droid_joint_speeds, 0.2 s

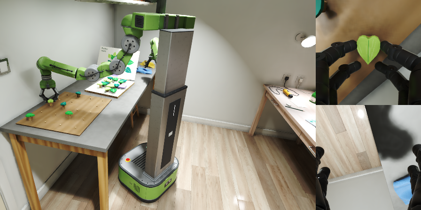R joints 35 -19 82 53 112 157 63, 410 -429 135, 0 0 -100, 97 24 0, 126, tips 18 -74 147, 18 74 147, -18 74 147, -18 -74 147. L joints 41 27 28 47 133 130 -22, 491 553 55, 0 0 -100, 40 91 0, 31, tips 18 24 147, 18 -24 146, -18 -19 146, -18 19 145. Torso joints 701. Base. Camera -820 1069 714, 53 -72 -45, -77 -63 10

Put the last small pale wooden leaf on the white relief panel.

[0.00, 0.00, 0.00, 0.00, 0.00, 0.00, 0.00, 0.00, 0.000, 0.000, 0.000, 0.000, 0.000, 0.000, 0.000, 0.000, 0.000, 0.000, 0.000, 0.000, -0.03, -0.12, 0.37, 0.04, -0.31, 0.47, -0.21, 0.87, 0.000, 0.000, 0.000, 0.000, 0.000, 0.000, 0.000, 0.000, 0.000, 0.000, 0.000, 0.000, 0.000, 0.000, 0.000, 0.00]
